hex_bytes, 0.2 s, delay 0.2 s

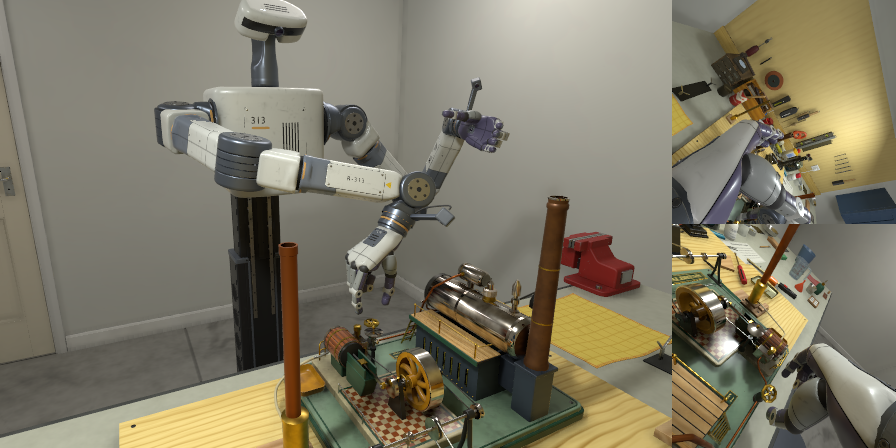R 67 347 728, 0 100 0, -83 0 -56, 30, tips 15 16 125, 15 78 126, 6 44 74, -10 40 66, -21 39 60. L 287 26 927, -60 -11 -79, -76 -24 61, 96, tips 15 12 123, 21 -106 124, 4 -106 125, -13 -107 122, -28 -104 102. Camera 462, 0 26 97, 100 0 0

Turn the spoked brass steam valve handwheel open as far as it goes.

8087FD87D800800800AF0800800800800800800800800800800800800800800800800800801800800800000800800800800800800800800800800800800800800800
